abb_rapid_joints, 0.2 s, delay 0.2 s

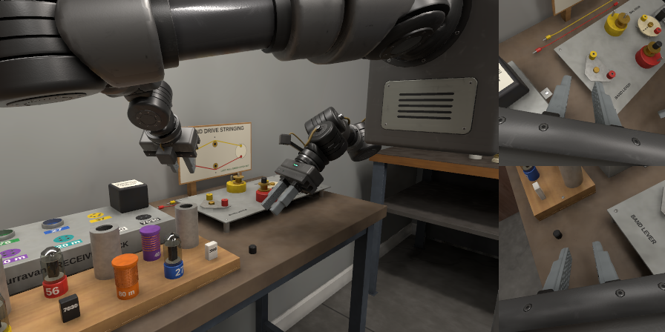R joints 49 5 -80 116 -52 -50 -94, 345 163 72, 21 71 -67, 96 -28 0, 31. L joints 63 69 -69 120 -46 -6 -99, 517 285 155, 44 -55 -71, -78 -62 0, 31. Torso joints 775. Base. Camera -110 659 309, 71 -67 -21, -68 -73 0
T_ROB_R: MoveAbsJ [49.4,5.4,-80.0,115.7,-51.7,-50.4,-94.4], vmax, fine, tool0;
T_ROB_R: g_MoveTo 31.0;
T_ROB_L: MoveAbsJ [63.3,68.8,-68.7,119.8,-46.2,-5.8,-98.6], vmax, fine, tool0;
T_ROB_L: g_MoveTo 30.5;
Set_torso [775.2];
Set_base [0.0,0.0,0.0];

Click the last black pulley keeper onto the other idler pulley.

T_ROB_R: MoveAbsJ [46.8,-3.2,-83.6,106.7,-44.4,-51.1,-103.7], vmax, fine, tool0;
T_ROB_L: MoveAbsJ [63.3,68.7,-68.7,119.8,-46.2,-5.9,-98.6], vmax, fine, tool0;
